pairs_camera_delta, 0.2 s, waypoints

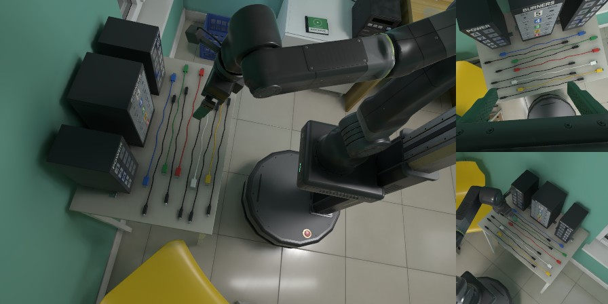R -48 -136 650, -41 23 88, 31 -87 38, 110. Base. Camera 1754, 11 -36 -93

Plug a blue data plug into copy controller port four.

position x=-3 y=-30 z=-20 rotation rx=+2.8 ry=-8.5 rz=+0.9 | base forward=+0 left=+0 turn_left=+0.0
